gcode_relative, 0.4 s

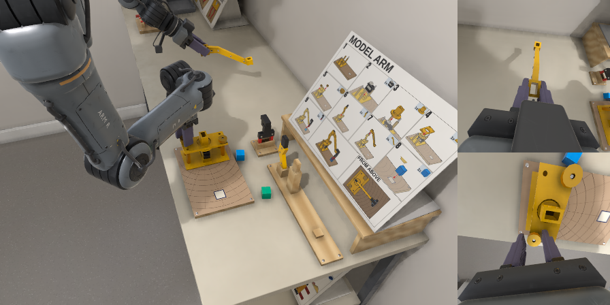R 245 80 87, 0 0 -100, 34 -94 0, 34. L 393 398 179, 74 -9 -67, -12 -99 0, 22. Base. Camera 140 -680 793, 21 67 -71, 95 -30 1

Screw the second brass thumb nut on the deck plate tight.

T1 G91 G1 X-0.6 Y0.2 Z0.1 A0.0 B-0.1 C0.4 S0.3
T2 G91 G1 X0.0 Y0.0 Z0.0 A0.0 B0.0 C0.0 S0.2
